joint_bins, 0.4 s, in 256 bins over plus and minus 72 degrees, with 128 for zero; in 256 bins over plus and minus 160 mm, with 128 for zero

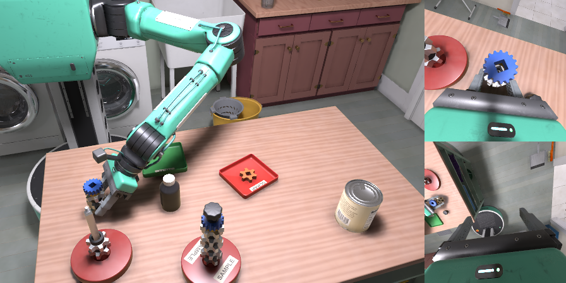R joints 138 28 -124 69 -50 99 -149, 637 -257 409, 0 0 -100, 0 -100 0, 110. L joints 94 50 -110 96 122 -39 131, 636 162 34, 17 -65 -74, -97 -25 0, 48. Torso joints 462. Base. Camera 1256 330 737, -75 14 -65, 17 98 2

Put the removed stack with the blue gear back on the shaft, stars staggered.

128 128 128 128 128 127 128 255 136 126 136 120 137 109 124 88 130 128 128 128
